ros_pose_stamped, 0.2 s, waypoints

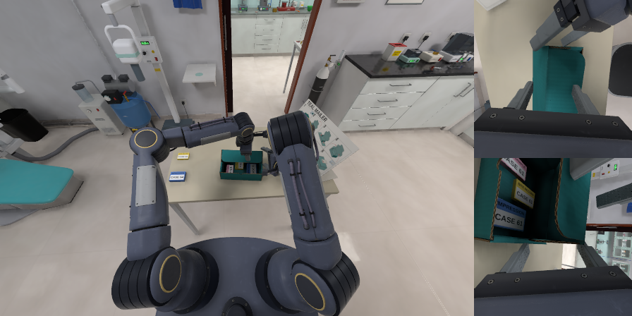R 571 -146 140, 80 38 -47, 44 17 88, 86. L 557 -57 201, 24 -15 -96, -96 7 -26, 70. Base. Head 0 52. Camera 50 -1 792, 62 0 -78, 0 -100 0
right_pose: {position: {x: 0.5712, y: -0.1456, z: 0.1396}, orientation: {x: 0.469, y: 0.718, z: 0.441, w: 0.266}}
right_gripper: {position: 0.0865}
left_pose: {position: {x: 0.5569, y: -0.0574, z: 0.2007}, orientation: {x: -0.666, y: 0.732, z: -0.139, w: 0.039}}
left_gripper: {position: 0.0700}
base: {forward: 0.0000, left: 0.0000, turn_left: 0.000}
head: {pan: -0.001, tilt: 0.900}

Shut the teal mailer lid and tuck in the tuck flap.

right_pose: {position: {x: 0.5738, y: -0.1495, z: 0.1281}, orientation: {x: 0.552, y: 0.725, z: 0.375, w: 0.169}}
left_pose: {position: {x: 0.5568, y: -0.0595, z: 0.1970}, orientation: {x: -0.665, y: 0.732, z: -0.143, w: 0.040}}
base: {forward: 0.0000, left: 0.0001, turn_left: -0.001}
head: {pan: 0.000, tilt: 0.900}
